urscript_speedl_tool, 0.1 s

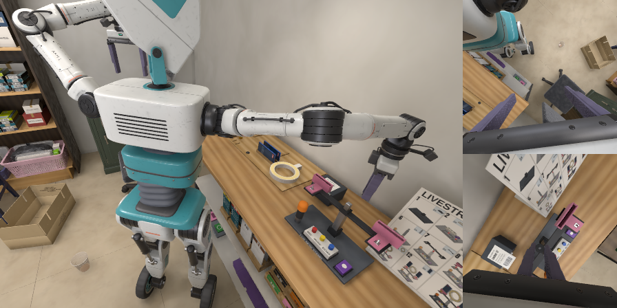R 503 486 516, 0 100 0, -58 0 -82, 23. L -451 248 1011, 0 100 0, -98 0 19, 128. Base. Camera 720, 3 56 83, 100 -6 0

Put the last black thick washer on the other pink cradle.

speedl(in_tool([0.123, 0.202, 0.016, 0.06, -0.03, -0.13]), a=5) # right
rq_move(228) # right
speedl(in_tool([0.000, 0.000, 0.000, 0.00, 0.00, 0.00]), a=5) # left
rq_move(0) # left
set_base([0.000, 0.000, 0.00])
